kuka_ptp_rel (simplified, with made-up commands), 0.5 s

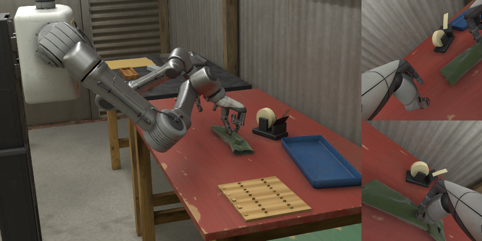R joints 41 18 -52 94 10 -88 67, 670 -35 49, -1 0 -100, 100 -9 0, 0, tips 17 40 134, 18 57 135, 7 48 68, -11 46 61. L joints 25 23 -25 110 14 -87 33, 645 203 75, 0 0 -100, -100 7 0, 24, tips 14 -22 134, 16 -79 135, 7 -47 80, -11 -44 71. Torso joints 751. Base. Camera 49 -1749 680, 23 92 -31, 97 -25 -4

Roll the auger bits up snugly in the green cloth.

R: PTP_REL {A1 -0.05, A2 -0.06, A3 -0.05, A4 -0.27, A5 -0.09, A6 0.25, A7 0.00}
L: GRIP(23.9)
